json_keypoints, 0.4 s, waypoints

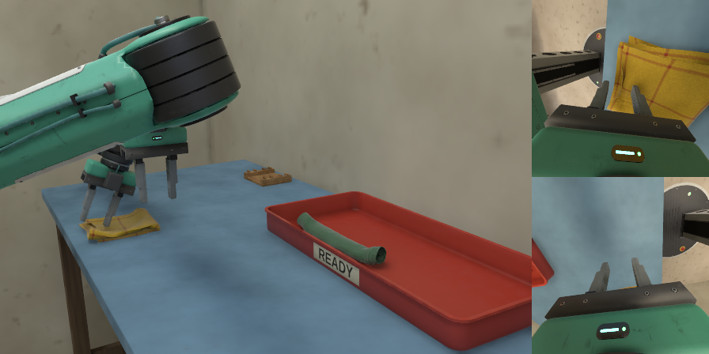R 445 -116 138, -1 0 -100, -100 4 1, 42. L 378 136 34, -42 2 -91, 91 -3 -42, 42. Base. Camera 167 -1017 397, 47 85 -25, 87 -50 -3
{"right": {"points": [446.1, -116.1, 258.3, 476.1, -117.4, 138.0, 413.9, -114.7, 138.6]}, "left": {"points": [428.0, 134.0, 143.3, 405.8, 135.2, 21.4, 349.6, 137.1, 47.4]}, "base": [0.0, 0.0, 0.000]}

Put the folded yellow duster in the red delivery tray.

{"right": {"points": [462.5, -25.4, 229.8, 492.9, -26.3, 109.6, 430.7, -23.5, 110.0]}, "left": {"points": [422.1, 152.5, 190.9, 406.3, 153.4, 68.0, 348.7, 155.4, 91.1]}, "base": [0.0, -0.1, 0.000]}
